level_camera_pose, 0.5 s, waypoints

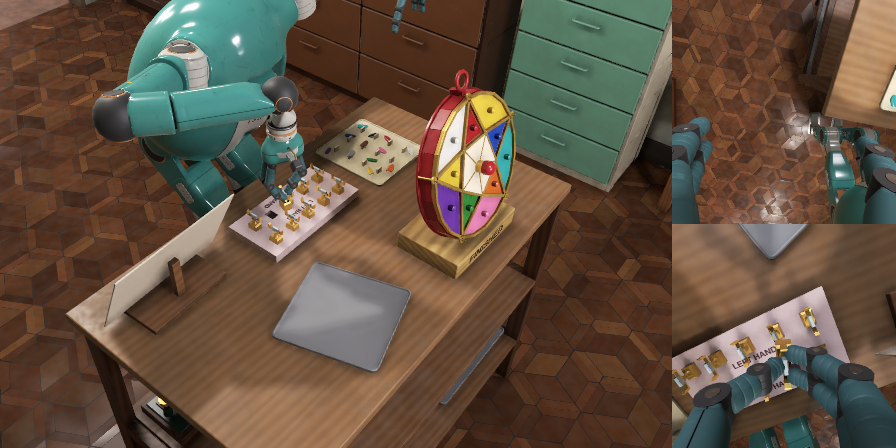R -92 961 1126, 1 100 -1, -87 0 -48, 0, tips 0 -8 145, 12 9 146, -12 10 146. L 210 879 1766, 1 100 -1, -50 0 -87, 126, tips 0 75 145, 12 -74 147, -12 -74 147. Base. Camera 1090, 1 68 73, 100 -2 0
R477740532501600499413500452000t500500500i500500500m500500500 L553720691501600499450500413126t500500500i500500500m500500500 B500500500

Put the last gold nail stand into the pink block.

R468752542501600500437500422000t500508496i500494498m500493498
